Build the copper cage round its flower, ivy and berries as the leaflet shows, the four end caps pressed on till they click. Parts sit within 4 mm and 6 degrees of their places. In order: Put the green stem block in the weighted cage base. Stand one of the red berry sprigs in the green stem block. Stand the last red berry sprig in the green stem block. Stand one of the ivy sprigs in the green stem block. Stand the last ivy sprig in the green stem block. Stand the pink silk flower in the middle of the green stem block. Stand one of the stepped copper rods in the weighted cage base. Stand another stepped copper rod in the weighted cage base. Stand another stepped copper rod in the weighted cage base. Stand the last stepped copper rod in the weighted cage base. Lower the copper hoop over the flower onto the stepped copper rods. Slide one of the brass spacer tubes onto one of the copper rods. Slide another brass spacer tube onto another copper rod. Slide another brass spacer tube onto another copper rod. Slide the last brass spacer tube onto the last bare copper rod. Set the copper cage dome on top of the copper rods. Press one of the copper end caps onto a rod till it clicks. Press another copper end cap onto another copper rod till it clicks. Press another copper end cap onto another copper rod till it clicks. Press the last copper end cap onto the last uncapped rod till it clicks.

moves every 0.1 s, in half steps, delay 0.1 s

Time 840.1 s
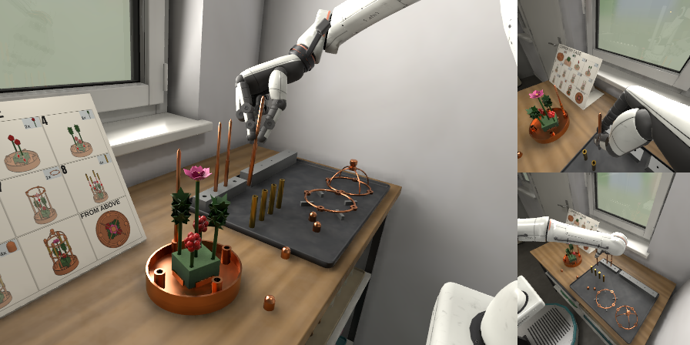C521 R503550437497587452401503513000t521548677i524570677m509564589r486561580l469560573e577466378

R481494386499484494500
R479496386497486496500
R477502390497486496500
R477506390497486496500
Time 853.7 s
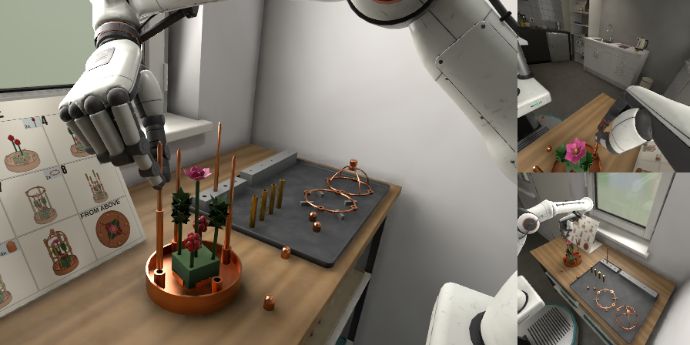C521 R470549368541591491482498402000t521554676i523577678m509564589r486560580l469560572e536483362

hold
R504498501
hold
R504498501
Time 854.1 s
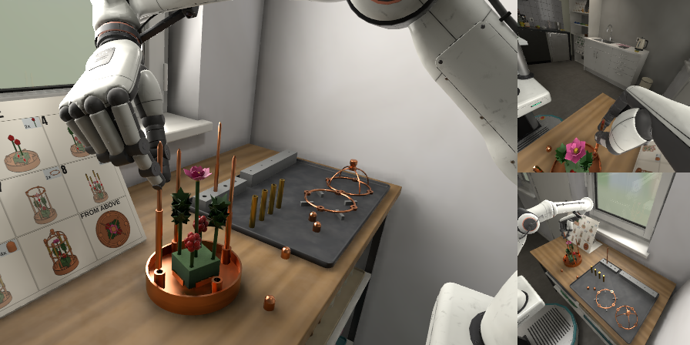C521 R470549368541591490482498402000t521554676i523577678m509564589r486560580l469560572e536483362

Rt503515495r499501499
hold
hold
R502500502
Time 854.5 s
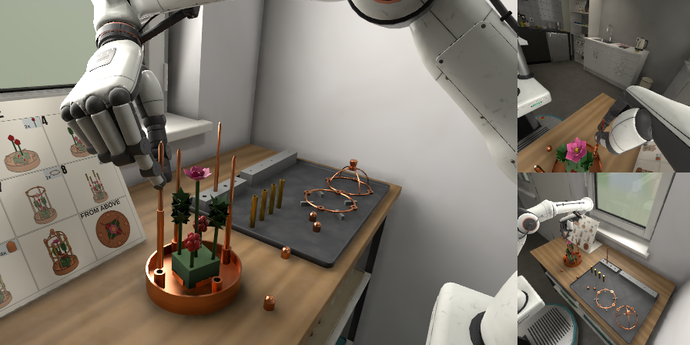C521 R470549369541591490482498402000t522554676i523577678m509564589r485561579l469560572e536482362

R502502500
R502506500
R502508500
R502508502
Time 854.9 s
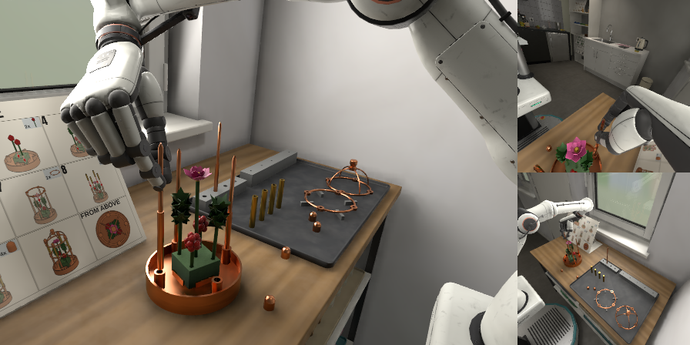C521 R470549369541591490482498402000t522554676i523577678m509564589r485561579l469560572e536483363

R504508499
R504504499
hold
hold
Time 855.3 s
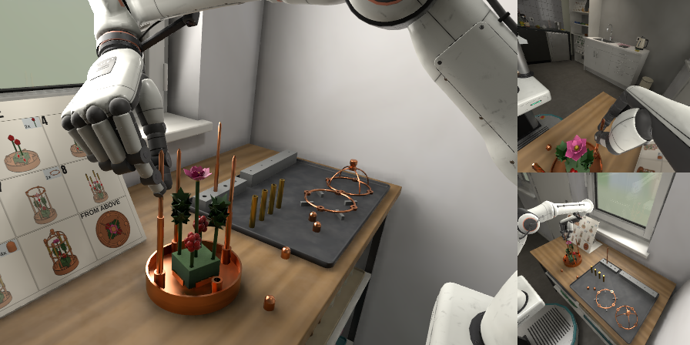C521 R470552369541591490482498402000t522554676i523577678m509564589r485561579l469560572e536483363

R502508502
R500520502
R500524502
R502520500500500498500
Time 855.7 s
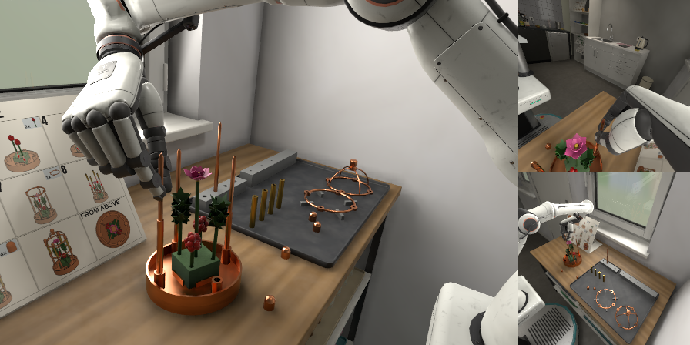C521 R470554369541591490482498402000t522554676i523577678m509564589r485561579l469560572e536483363

R502514500
R502510500
R502504502
hold
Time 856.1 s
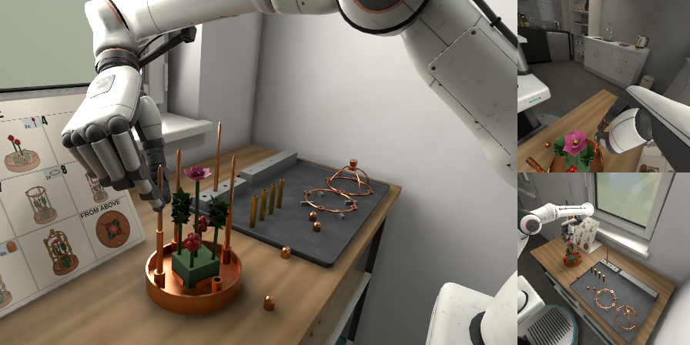C521 R470558369542590490482498402000t522554676i523577678m509564589r485561579l469560572e534485363

R502498500
hold
Rt502512496i502488496
Rt501504499i501496499
Rt500499500i500501500
Rt500499500i500501500
Rt500498500i500502500
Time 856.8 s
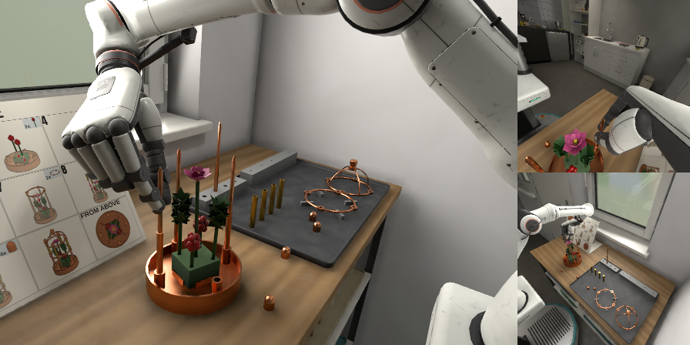C521 R470558369542590490482498402000t522553676i523578678m509564589r485561579l469560572e534485363

Rt500498500i499502500
Rt500494500i499507500m500499502r500499502l500499502
Rm500501505
Rt500497500m500500507r500497509l501497507
Rm500496508r500498506l502496506
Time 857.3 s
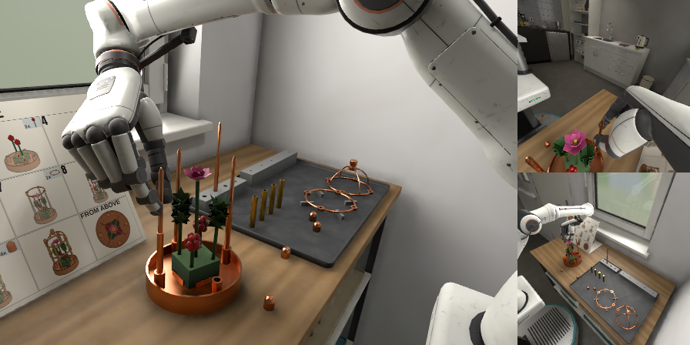C521 R470558369542590490482498402006t521547676i522585678m509564593r485560581l468559574e534485363

R500498502m499498509l501498507
R486496504r500500503l501499506
R473494506m499501505l500501504
R469496507m500500503r500500503l501500503
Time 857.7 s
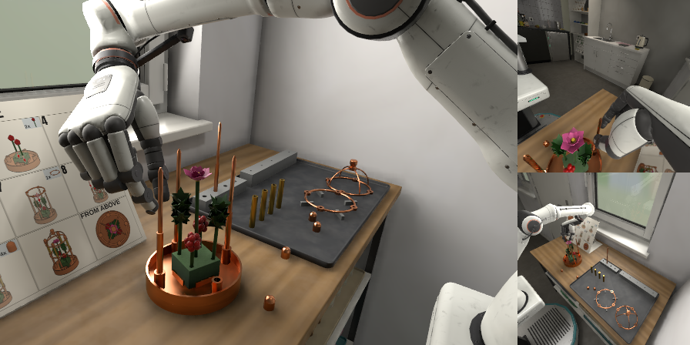C521 R467557369542590490482498402006t521547676i522586679m509562603r486558589l469555583e533486364

R471496506r500500503
R482496505r500500503
Rr500500503
hold
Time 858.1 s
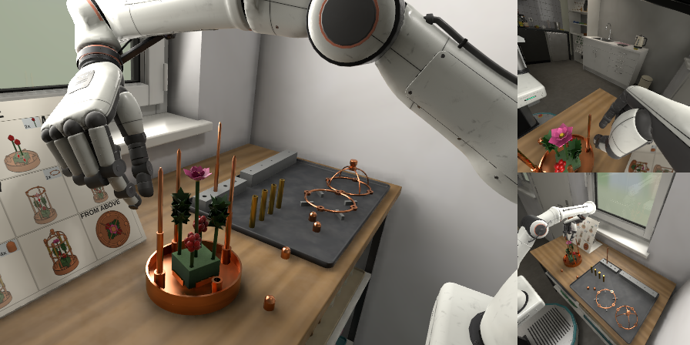C521 R462557371542590490482498402005t521547676i522586679m509562605r486558592l470555585e528494366

hold
R501494522500508502500t500498500i499502499
R499488549500518502500t500492500i499508499
R502482579500528502500t500487500i499513500
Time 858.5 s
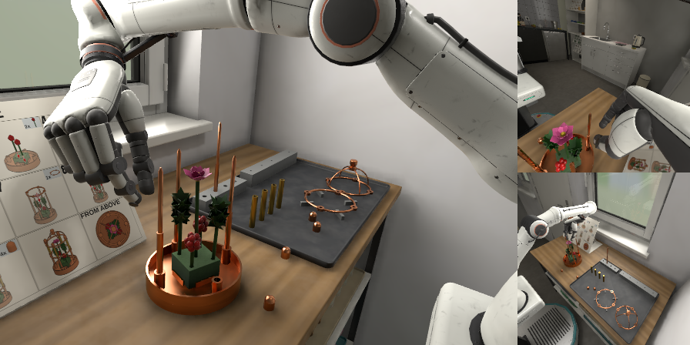C521 R462556374541590489478498402007t521546676i522586678m509562605r486558594l470555585e529494366

R504478594500534502500t500488500i499512500
R512476603500536502500t500493500
R519476602500536502500i500503500
R524476604502538502500
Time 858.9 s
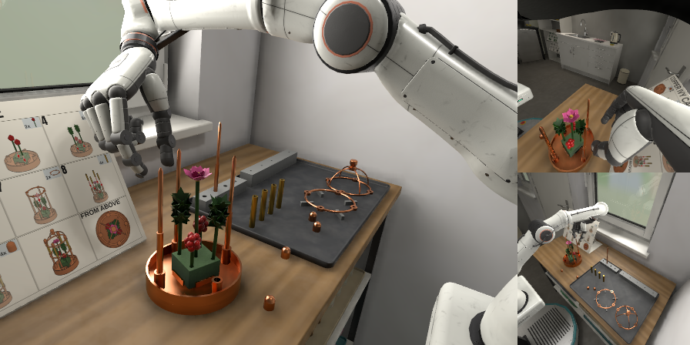C521 R463552393537591479455498411026t521533676i521599678m509562605r486558594l470555585e533497376

R527476601502538502500
R529476601502538502500
R531476598500536502500
R533478598500536502500
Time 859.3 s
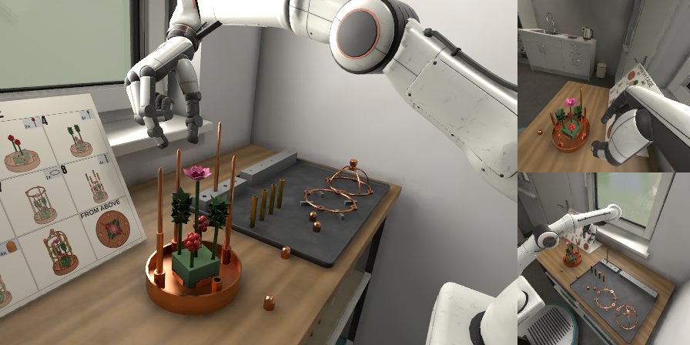C521 R468547414529591470431498427027t521533676i522600678m509562605r486558594l470555585e541498387

R533480598502536502500
R533480596502536502500
R535482596502538502500
R535486596502538502500
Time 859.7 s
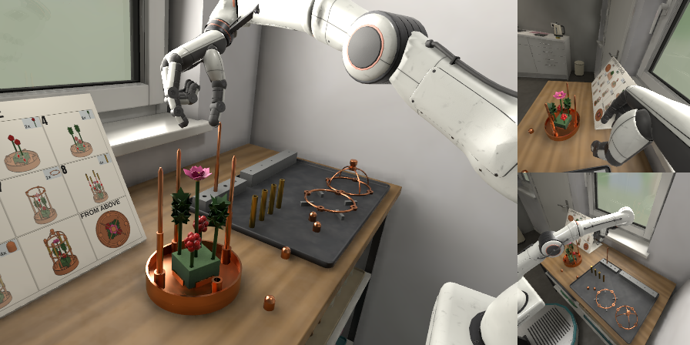C521 R475542435519591463414497449027t521533677i522600678m509562605r486558594l470555585e548502396

R534492592502536502500
R529504587500534502500
R524516577500534500500
R516538566498530498500
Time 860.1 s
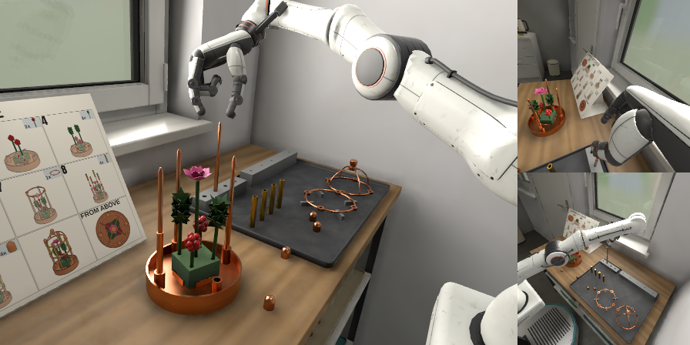C521 R482542454508591459404496473027t521533677i522600678m509562605r486558594l470555585e555509405

R510556555496528499500
R505582548495526497500
R503590536493524497500
R501584520495520497500
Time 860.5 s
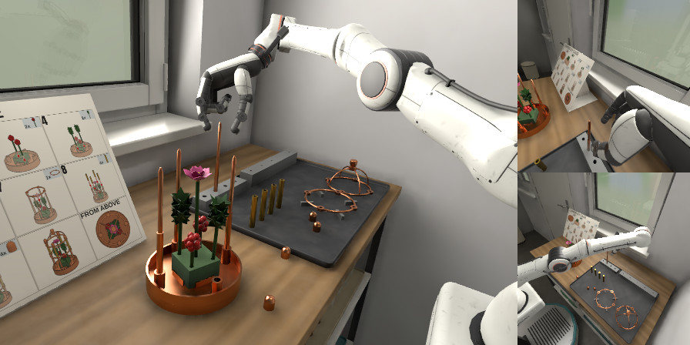C521 R484556465502589454400498493027t521533677i522600678m509562605r486558594l470555585e560514409

R501566506497516496500
R500536488
R501520478500504500500
R501504480
